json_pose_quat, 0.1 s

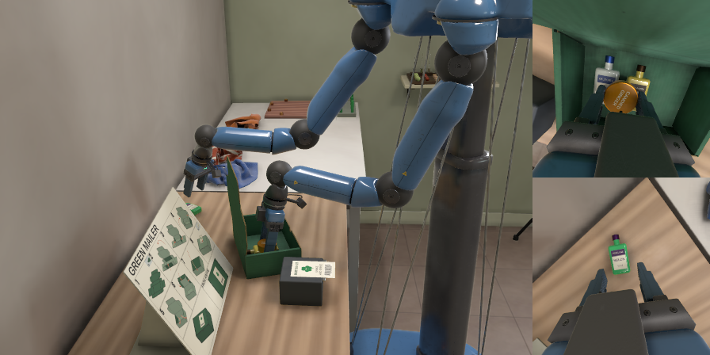R 614 -464 92, 21 -29 -93, -81 -58 0, 56. L 475 -76 54, 20 -2 -98, -11 -99 -1, 56. Base. Camera 881 1271 871, -27 -88 -39, -95 31 -4
{"right": {"position": [0.614, -0.464, 0.092], "rotation": [0.083, 0.875, -0.449, 0.163], "gripper": 0.056}, "left": {"position": [0.475, -0.076, 0.054], "rotation": [0.003, 0.993, -0.057, 0.103], "gripper": 0.056}, "base": [0.000, 0.000, 0.000]}

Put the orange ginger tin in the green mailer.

{"right": {"position": [0.633, -0.477, 0.090], "rotation": [0.087, 0.866, -0.466, 0.161]}, "left": {"position": [0.475, -0.076, 0.044], "rotation": [0.004, 0.993, -0.057, 0.104], "gripper": 0.051}}
